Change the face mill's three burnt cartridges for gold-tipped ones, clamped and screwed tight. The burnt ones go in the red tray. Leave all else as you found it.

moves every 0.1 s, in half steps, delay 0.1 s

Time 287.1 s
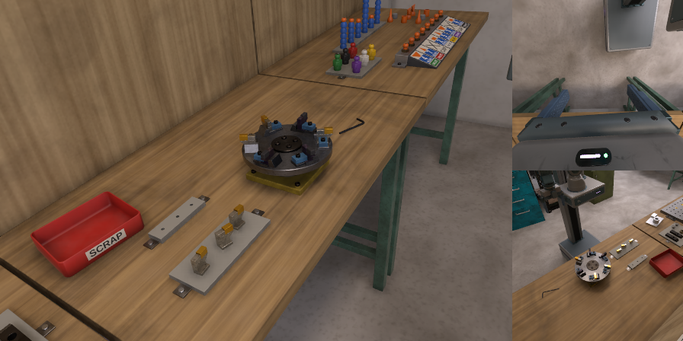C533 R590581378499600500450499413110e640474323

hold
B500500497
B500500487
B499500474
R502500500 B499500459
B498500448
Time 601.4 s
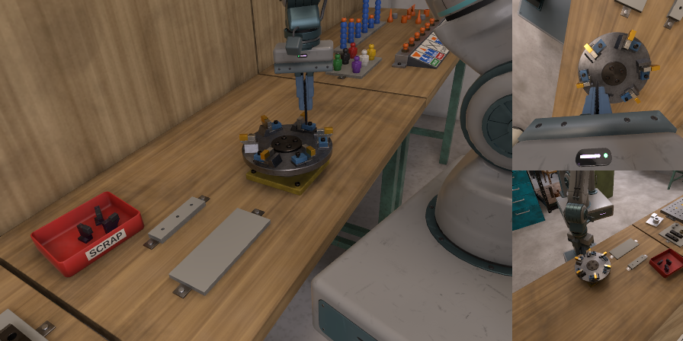C533 R516591444499600500400499507004e526472383

R494500477498398502500
R494500477498398502500
R492500475500396502500
R492500475500396502500
R492500477498398502500e520490498
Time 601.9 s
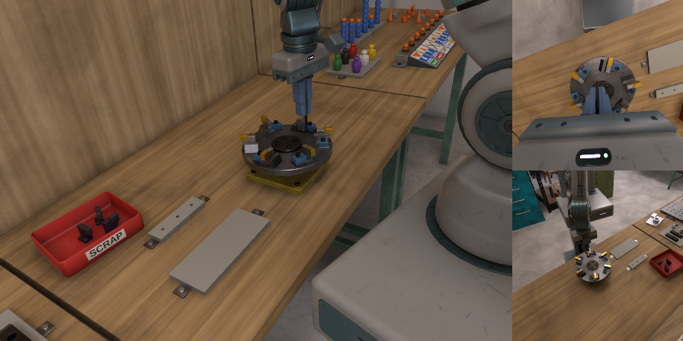C533 R514591438500600500434500425004e534468383

R494498477498398500500
R492500475498398500500
R494500475500398502500
R494500477500398502500
R492500477498396502500
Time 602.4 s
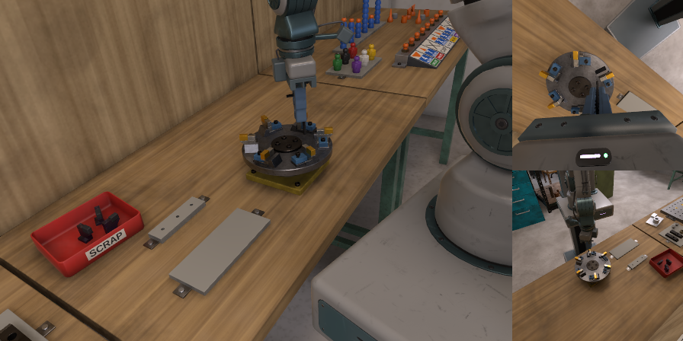C533 R512591432500600500519500402004e539466383

R492498477498396502500
R494498477498398502500
R494500477500402502500
R494502479500416502500
R495502486500436502500
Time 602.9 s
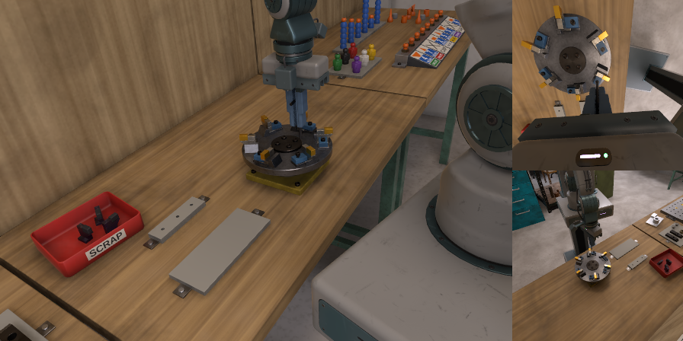C533 R511591426500600500589500455004e545465383

R499502492500464500500e500500500
Re494500498
R500500500500498500500
R500500500
hold
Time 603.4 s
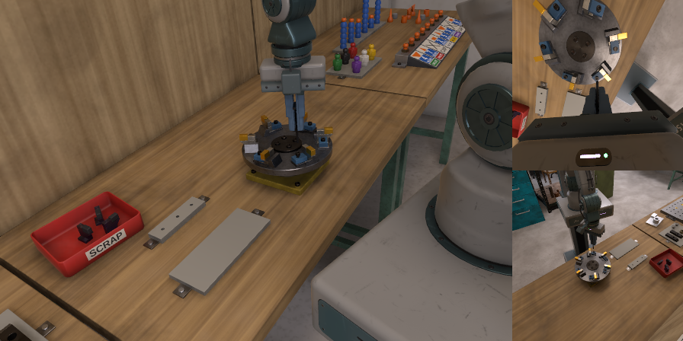C533 R510592424500600500599500484004e546465383

hold
hold
hold
R500510500500512500500
R498522500500524500500
R496526500500530500500
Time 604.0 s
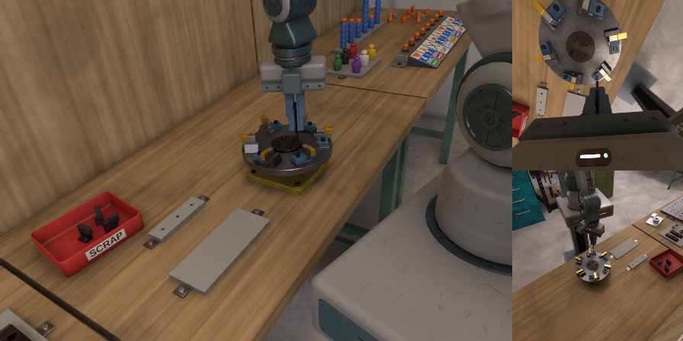C533 R510592424500600500598500481004e545465384

R496522500500526500500
R498512498500516500500
R500504500
hold
hold
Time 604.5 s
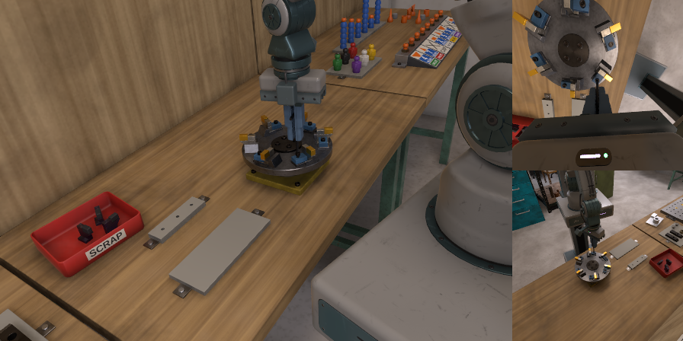C533 R509597424500600500593500464004e542467386

R498502500
R498504500
R500508500
R500512500
hold
hold
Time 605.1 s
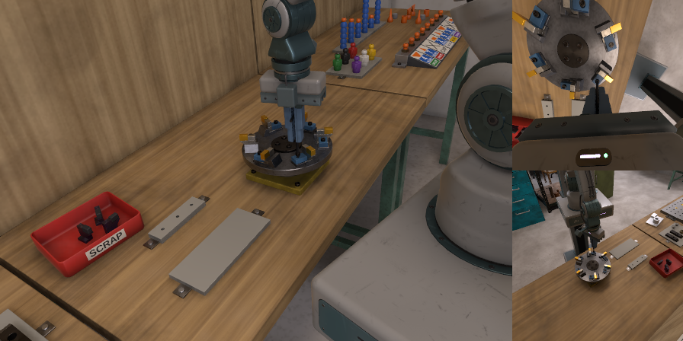C533 R509598424500600500593500464004e542468387

R498504502500550498500
R496504504500598498500
R496504504500624498500
R498504506502626498500
R500504506502626498500
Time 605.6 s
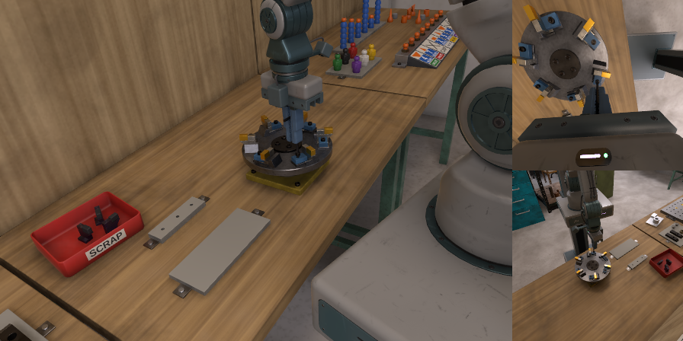C533 R508598425500600500561500421004e537468385

R500504506502626498500
R501504506502626498500
R502504504500626498500
R504504504500626498500e460510479
R506504502502626498500
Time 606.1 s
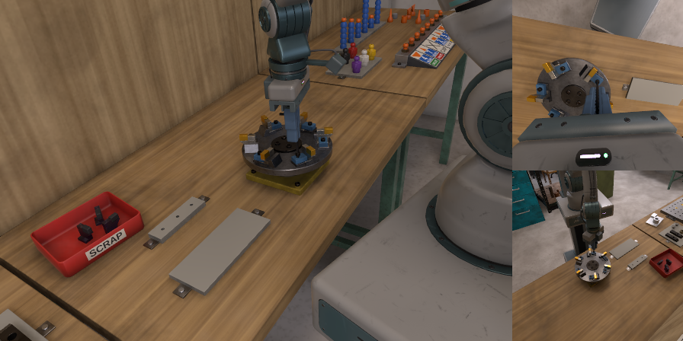C533 R508598426500600500457500410004e529469380

R506504500502626498500
R506504500502626498500
R506504499500626498500
R506502497500626498500
R504502494502626498500
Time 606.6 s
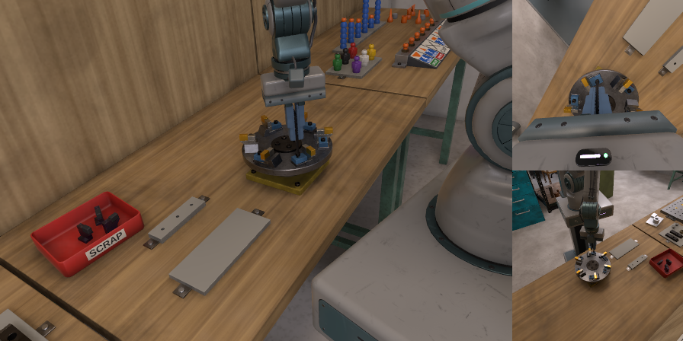C533 R509598427500600500400500499004e520471374

R504502494502626498500
R503502492502626498500
R503502492500626500500
R501502492502626500500e452526470
R499502492502626500500
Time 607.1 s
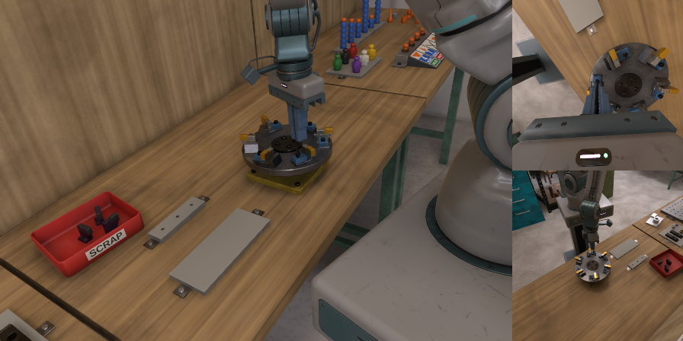C533 R510599426500600500454500589004e511475367

R497502492502626498500
R497500494502618500500
R496492496502576500500
R496484498500524500500
R498486502498458502500
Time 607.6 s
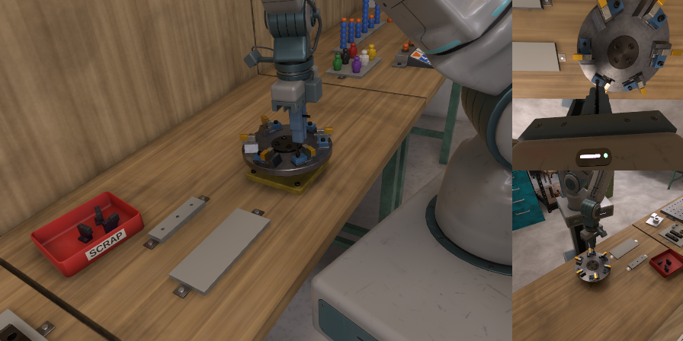C533 R510598425501600500549500587004e500481360

R501496506498406502500
R503500508498380502500
R501500506498376502500e540476529
R500500504498376502500
R498500504496376502500
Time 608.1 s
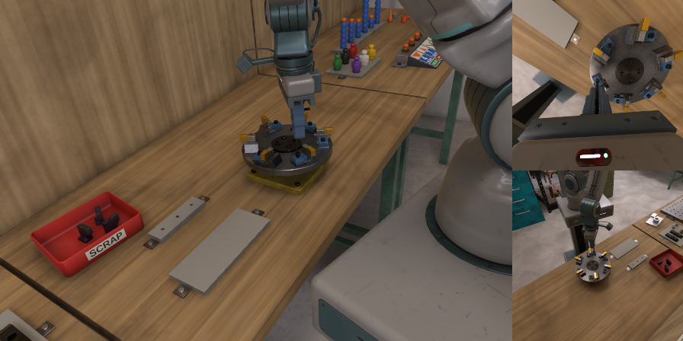C533 R510597426500600500477500597004e509475365

R496500506496376500500
R496500506498376502500
R494500501498376502500
R496500502498376502500
R494500500498376502500
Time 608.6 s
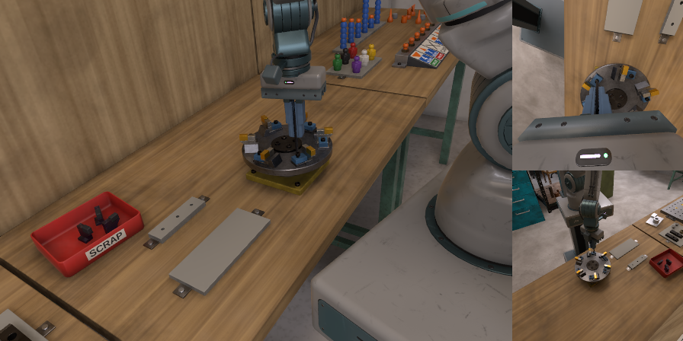C533 R509597427500600500403500523004e519471372

R494502500498378502500e529492518
R494500498498378502500
R496500496498376502500
R498500496498376502500
R498500496498376502500
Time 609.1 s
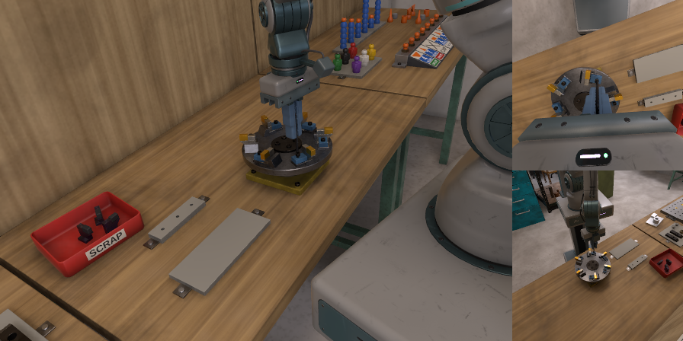C533 R508597427500600500436500423004e527469377

R499500494498376502500
R501500492498376502500
R502500494500376502500e527496514
R502500494500376502500
R502500494498376502500
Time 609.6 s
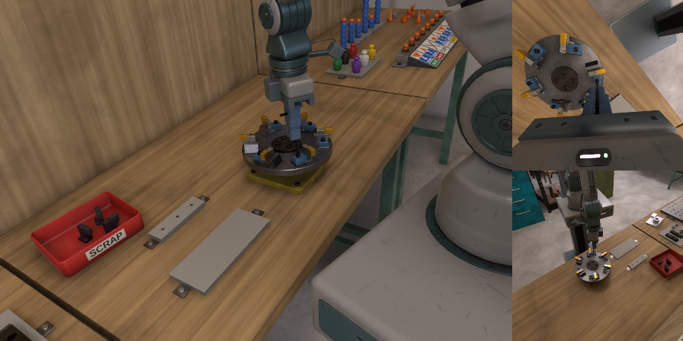C533 R508597425500600500540500408004e536467382

R504500496498376502500
R506500499498376502500
R506500499500386502500
R504500498500426502500
R502500500500470502500e504500500
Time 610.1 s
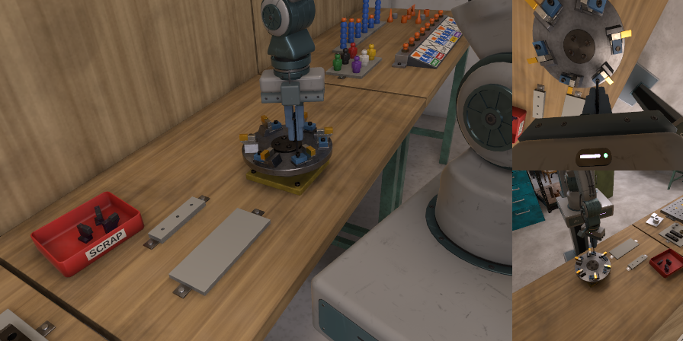C533 R510597424500600500600500492004e544467387

hold
hold
hold
R498502498
R498508498
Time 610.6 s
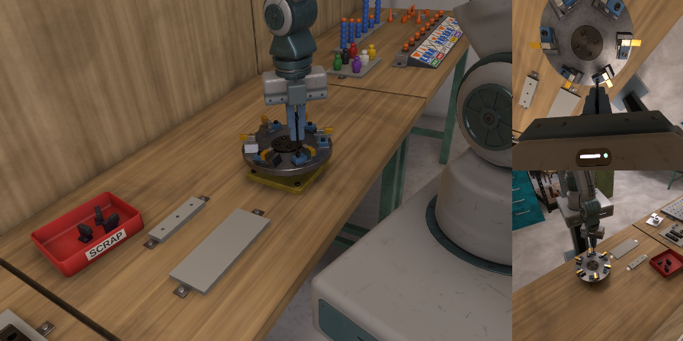C533 R510597425500600500600500505004e544467387

R500514498
hold
hold
R502502500
R502496500
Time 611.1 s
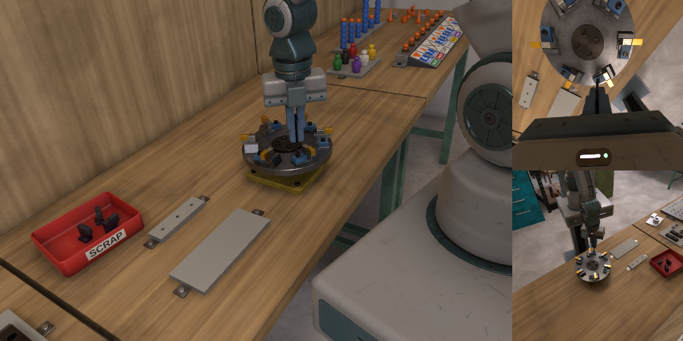C533 R509598424499600501600501505004e544467388

R500494500
hold
hold
hold
R502502502
R502504502
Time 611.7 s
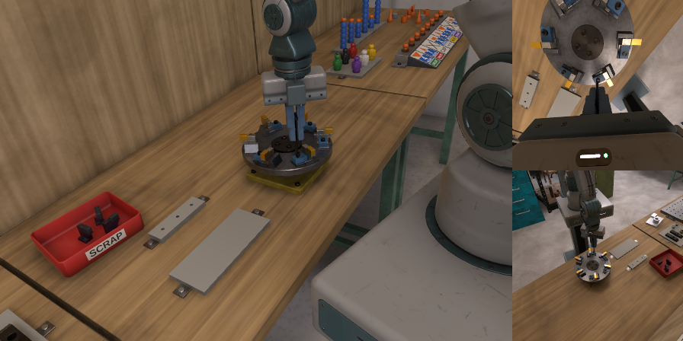C533 R510597424500600500600500505004e544467387

R502510500
R502512500
R500510500
hold
hold
R498504500500548498500
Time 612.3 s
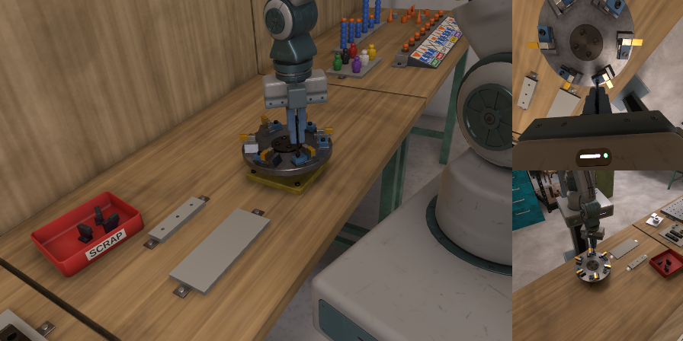C533 R510598424500600500600500505004e544468388

R496504502500598498500
R496504504500624498500
R496504504500626498500
R498504506502626498500
R498504506502626496500
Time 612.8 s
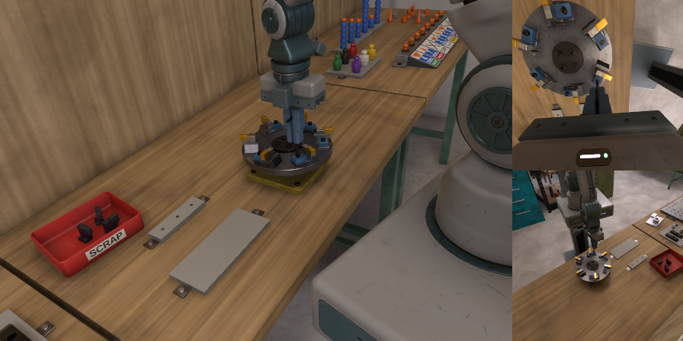C533 R509598425500600500576500435004e538468385

R500504506502626498500
R501504506502626498500
R501504506502626498500
R503504506500626496500e458510478
R506504504500626498500
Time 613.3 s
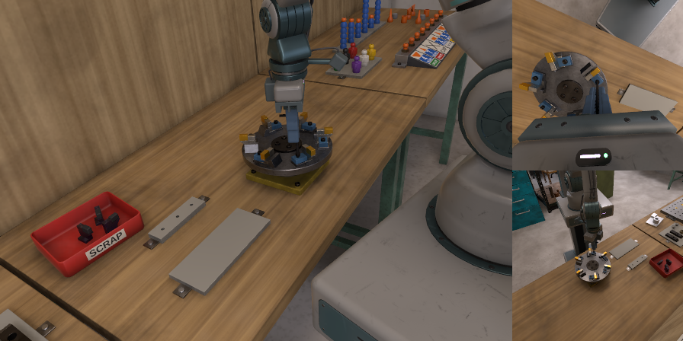C533 R508598426500600500476500403004e530469380

R506504502502626498500
R506504502502626498500
R506504500500626496500
R506504499500626496500
R506502497502626498500
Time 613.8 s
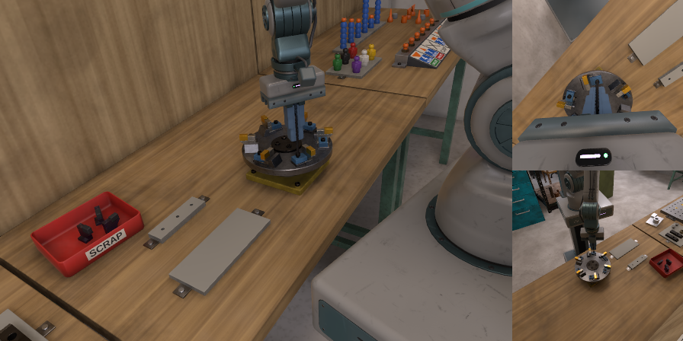C533 R509599427500600500403500478004e521471375

R506502497502626498500e456516472
R506502495502626498500
R504502494502626498500
R502502494502624498500
R501502492502624498500
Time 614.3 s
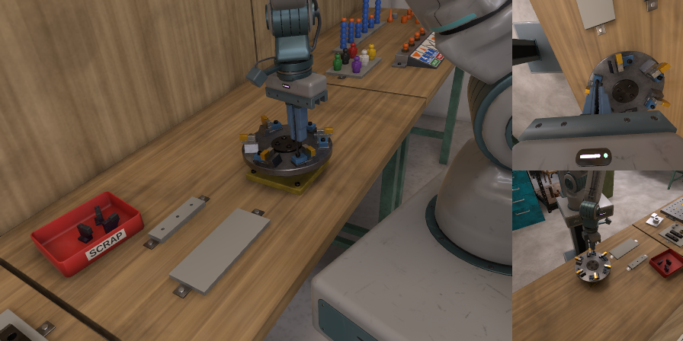C533 R510599427500600500437500578004e511475368

R499502492502624498500
R499502494502624500500
R497500494502616500500e456534470
R496492496502576500500
R498484500502522500500
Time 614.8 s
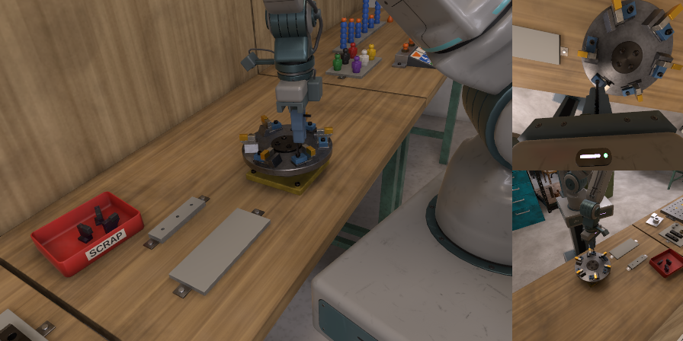C533 R510599425500600500539500592004e500482361

R500486502498456502500
R503494506498406502500
R501500508498382502500
R500500506498376500500e540474529
R500500506498376500500
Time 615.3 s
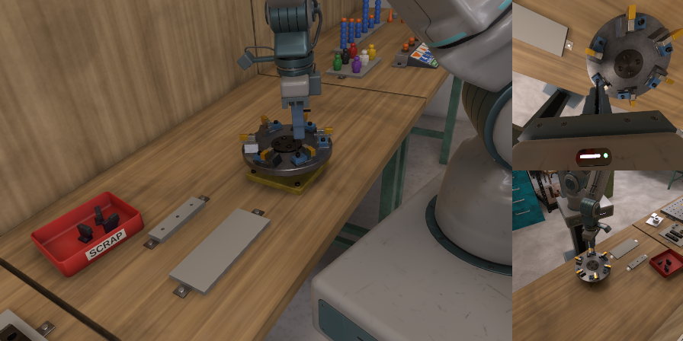C533 R510597425500600500499500600004e505477363

R498502504496376502500
R498500504496376502500
R496500504498376502500e536484525
R494500503498376502500
R494500501498376502500
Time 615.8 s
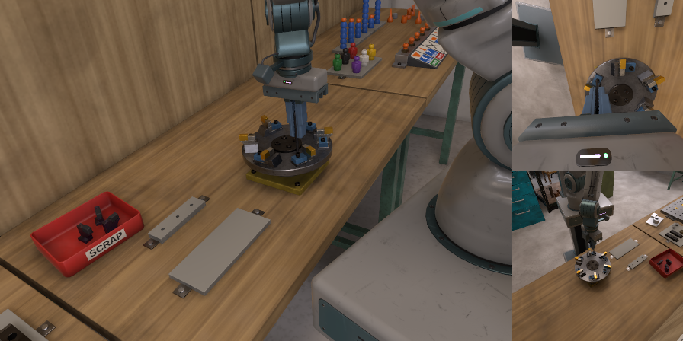C533 R510597427500600500410500544004e516472370

R496500502498376502500
R496500498498376502500
R494500498498376502500
R494500496498376502500e527494516
R496500496498376502500
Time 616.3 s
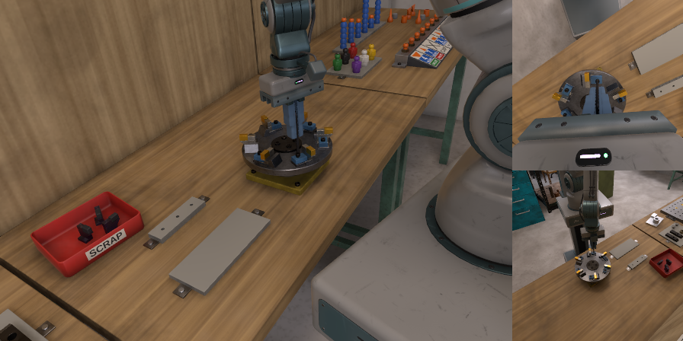C533 R508597427500600500421500439004e525469376

R499502494498376502500
R500500496500376502500
R500500494500378502500
R500500494498378502500
R502500494498376502500
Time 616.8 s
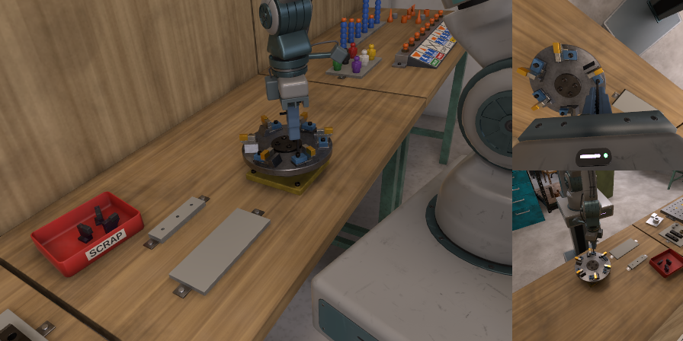C533 R508597426500600500518500402004e533468381

R504500496498376502500
R506500495500376502500e527498514
R506500497500376502500
R504500498498384502500
R504498500498426502500
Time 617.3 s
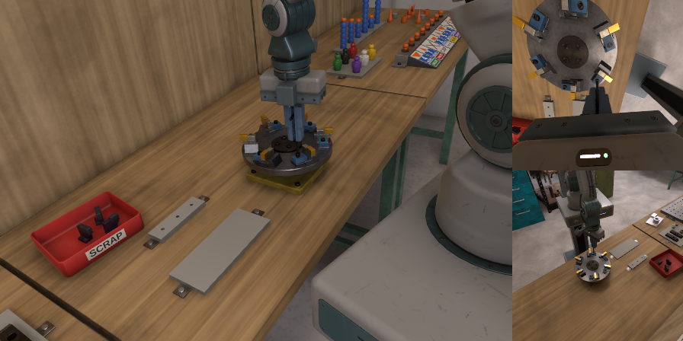C533 R509597425500600500596500472004e541467386

R502500500500470502500
hold
hold
hold
R500504500
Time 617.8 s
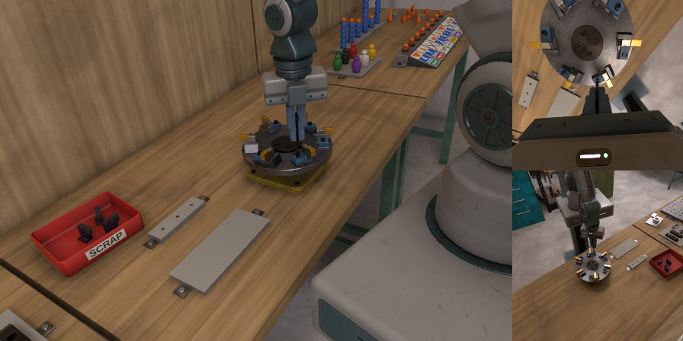C533 R510597425500600500600500506004e544467387

R500508498
R500512500
R500510500
hold
R500504500
hold
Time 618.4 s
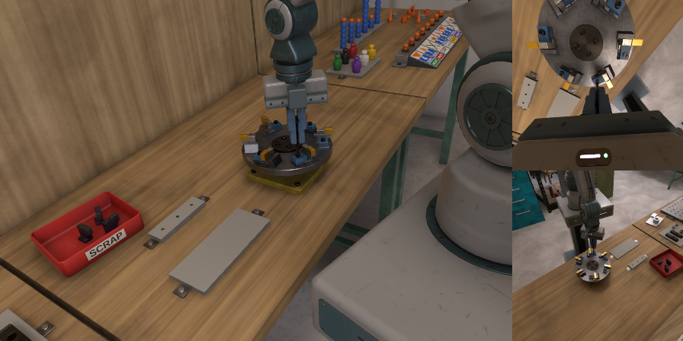C533 R510599424500600500600500505004e543468388

R500504500500508500500
R498504500500548498500
R496504502500594498500
R494504501500620498500
R496504504500626498500
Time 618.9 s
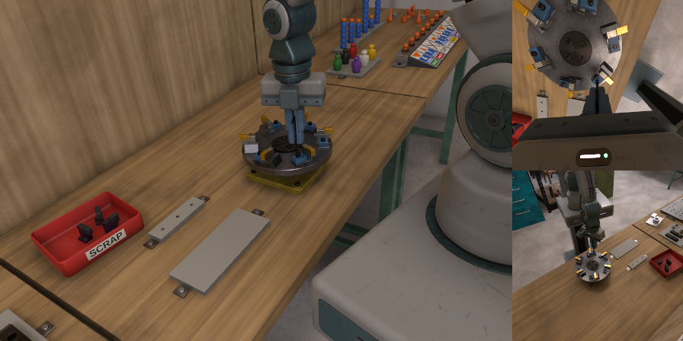C533 R509599425500600500593500463004e541468387

R496504506500626498500
R498504506502626496500e458506478
R500504506502626496500
R500504506502626498500
R501504506502626498500
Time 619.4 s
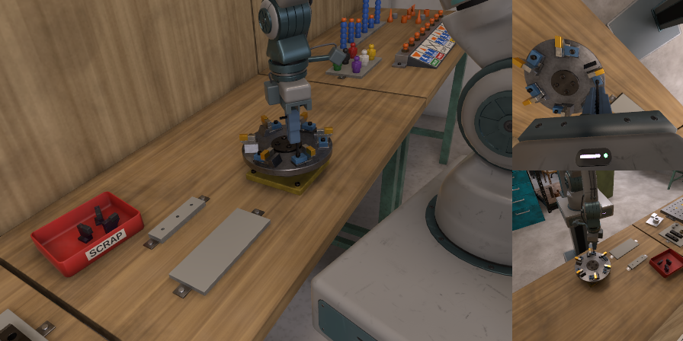C533 R508599426500600500509500400004e532468382

R503504506502626498500
R506504504502626498500e458512476
R506504504502626498500
R506504502500626496500
R506504500500626496500
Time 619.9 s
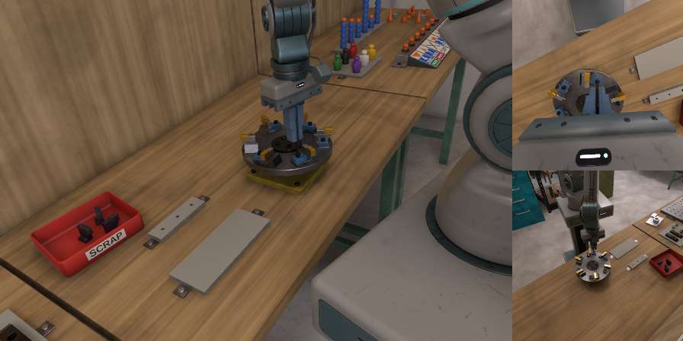C533 R508599427499600500415500447004e523470376

R508502499502626498500
R506502497502626498500
R506502497502626498500
R504502494502626498500
R504502494502626498500
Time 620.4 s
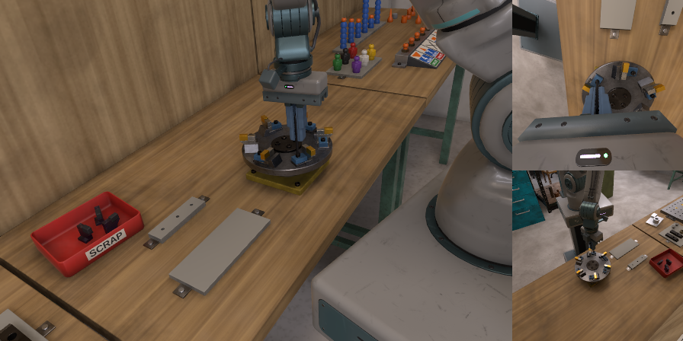C533 R510599427500600500415500552004e514474371

R502502494502626498500e451528468
R501502492502624498500
R499502492502624498500
R499500494502624500500
R497500494502616500500
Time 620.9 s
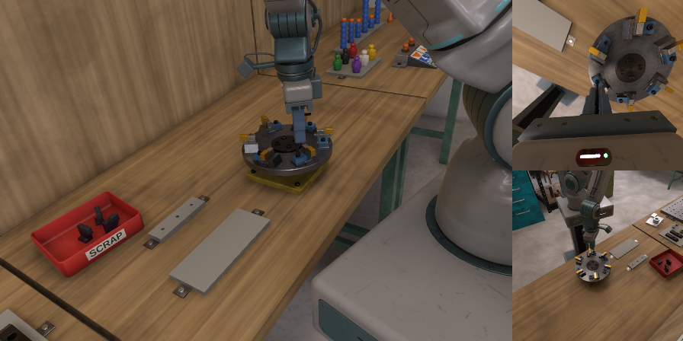C533 R510599425500600500509500600004e503480362

R496492496502576500500
R498484500500522500500
R500486502498456502500e518484503
R501494506498406502500e532474521
R501500506498380502500
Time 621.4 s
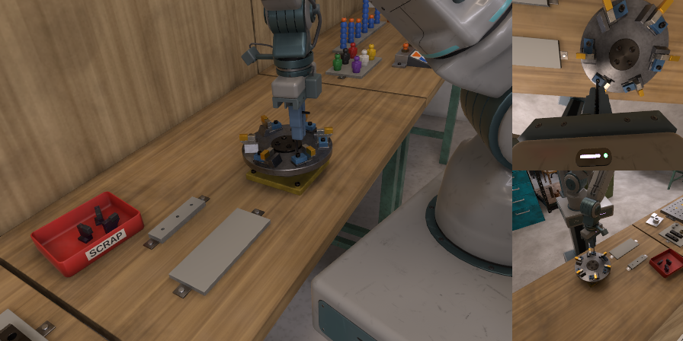C533 R510597425500600500531500595004e499482359

R501500506498376502500
R500500506498376500500
R498500506498376500500
R496502504498376502500e536482527
R496502504496376502500
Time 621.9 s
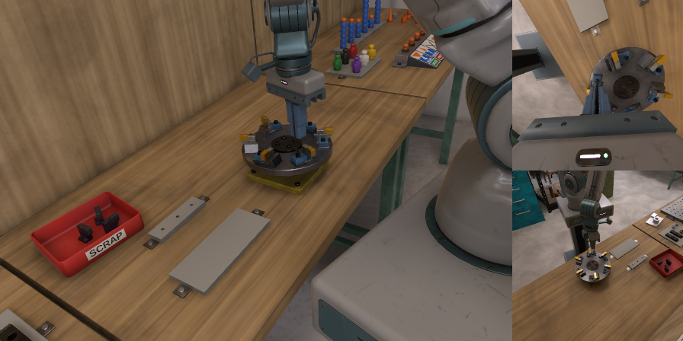C533 R510597427500600500429500571004e510475366

R496500502496376502500
R496500502498376502500
R496500502498376502500
R494500500498376502500
R494500498498376502500
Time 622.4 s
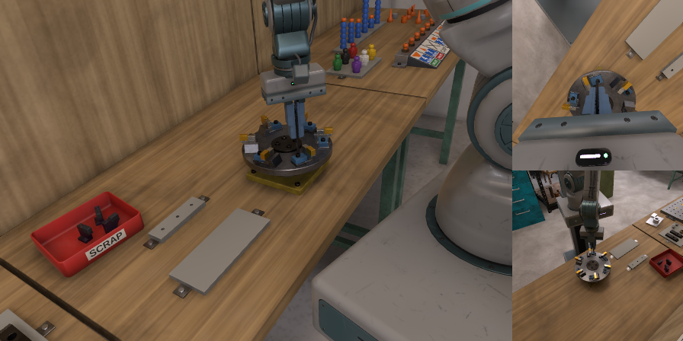C533 R509597427500600500405500468004e520471373

R496500496498376502500
R497500494498376502500e527492514
R496500496498376502500
R499500494500376502500
R500500494500378502500
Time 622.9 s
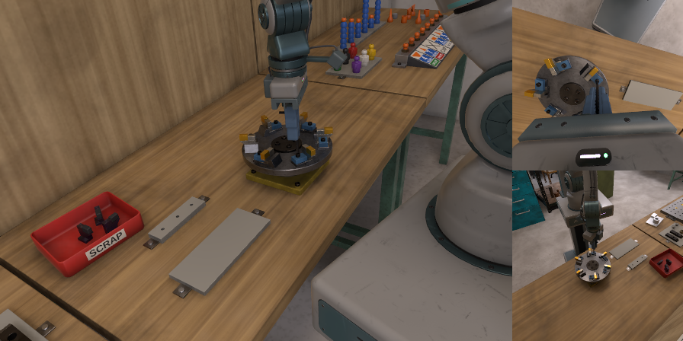C533 R508597426500600500486500401004e528469378

R502500494498378502500
R502500494498376502500
R504500496498376502500
R506500497498376502500e529498514
R506500497498376502500
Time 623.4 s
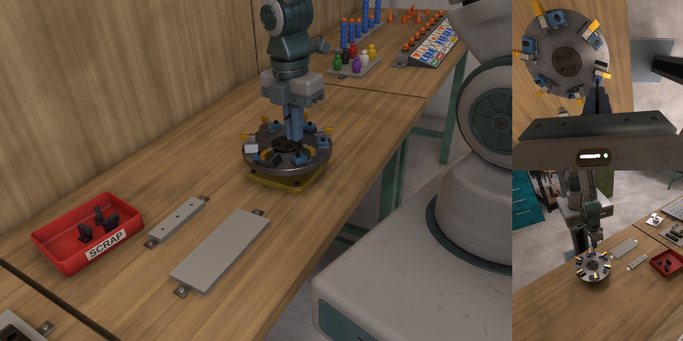C533 R509597425500600500582500442004e537467384

R504500496500384502500
R504498500500426502500
R502498500500470502500
hold
hold
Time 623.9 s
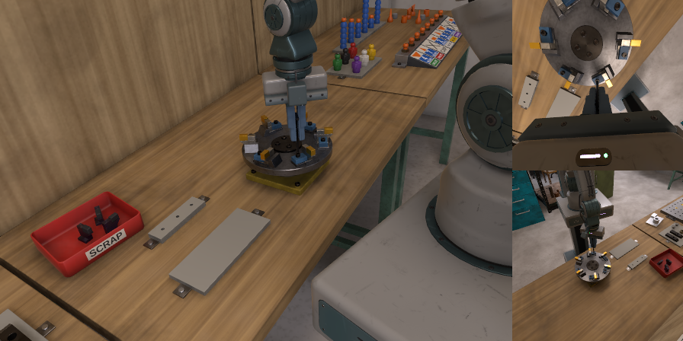C533 R510597425500600500600500506004e543467386

R500502500
R500506500
R500510500
R500512500
R500510500
hold
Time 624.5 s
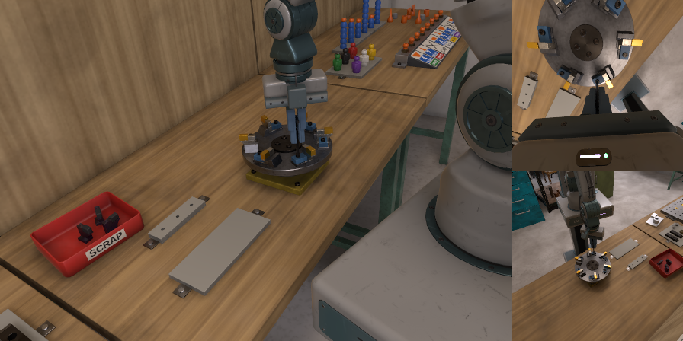C533 R510599424500600500600500505004e542468388

hold
R498504500500548498500
R496504502500598498500
R494504501500624498500
R496504504500626498500
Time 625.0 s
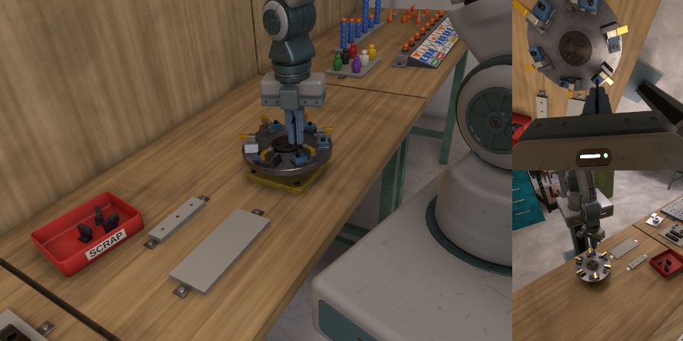C533 R509599425500600500593500463004e540468386

R498504504502626498500e457504480
R498504506502626498500
R500504506502626496500
R500504506500626498500
R501504506500626498500
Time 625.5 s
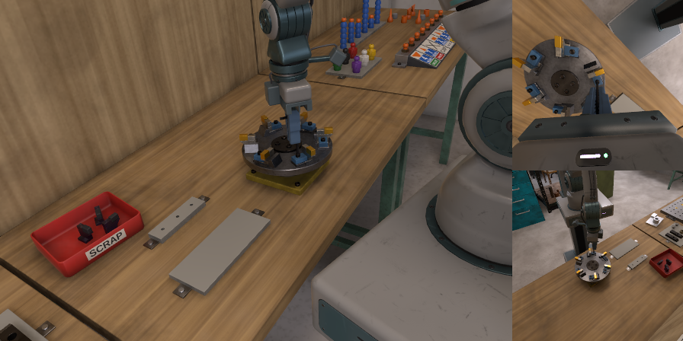C533 R508599426500600500509500400004e531469381

R503504506502626498500
R506504504502626496500
R506504502502626496500e458514476
R506504502502626498500
R508504501502626498500
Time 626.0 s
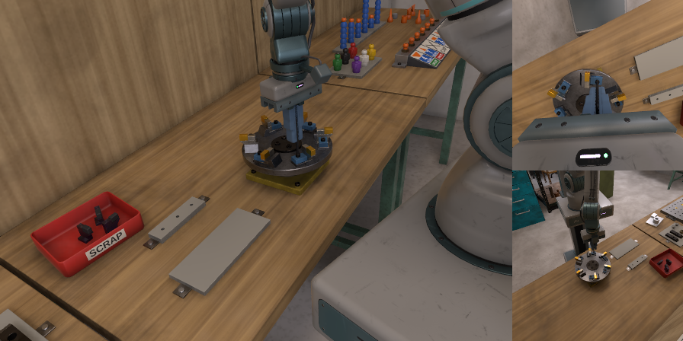C533 R508599427500600500415500447004e522471376

R508504499502626498500
R506504499500626498500e454520472
R506502497500626498500
R504502494502626498500
R504502494502626498500
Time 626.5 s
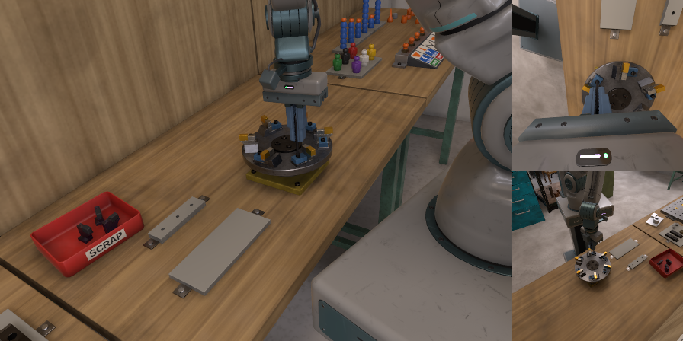C533 R510599427500600500415500552004e512475370

R502502494502626498500
R501502492502624498500
R501502492502624498500e451534468
R499502494502624500500e451538468
R497500494502616500500
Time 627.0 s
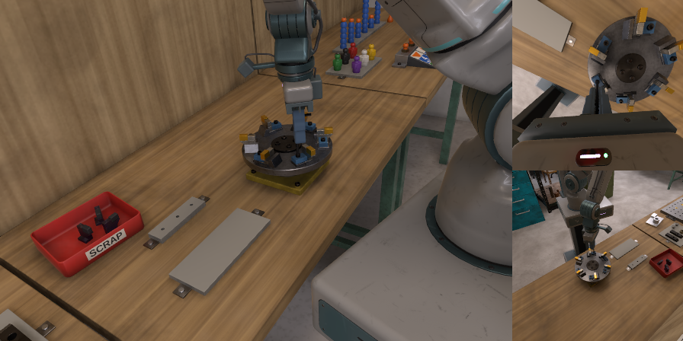C533 R510599425500600500509500600004e502481362

R496492496502576498500
R498484500500522500500
R500486502498456502500
R503496506498406502500
R501500506498380500500
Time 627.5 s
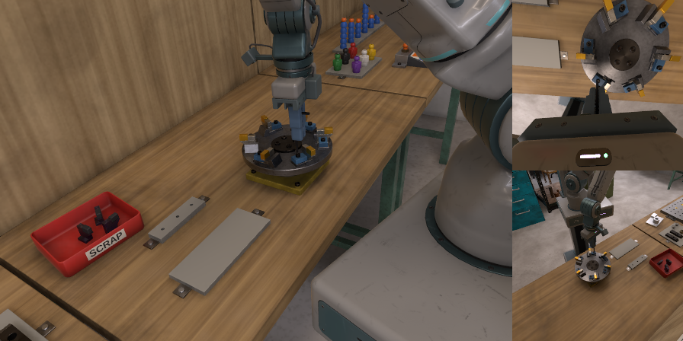C533 R510597425500600500531500595004e498484358

R500500506498376500500e540470529
R500500506496376502500
R500500506496376502500
R498500506498376502500
R496500504498376502500e538482525
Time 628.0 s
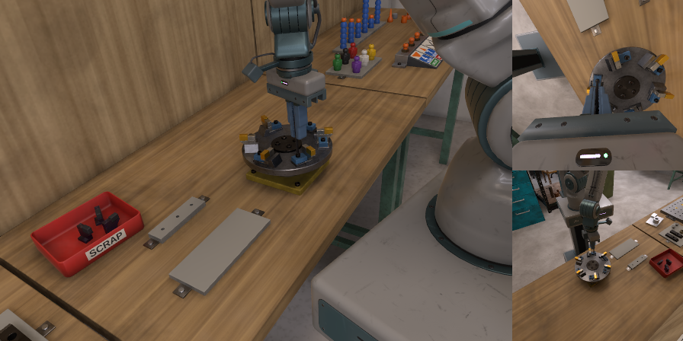C533 R510597426500600500429500571004e509476366

R494500501498376502500
R494500501498376502500
R496500500498376502500
R496500500498376502500
R494500498498376500500e528490520
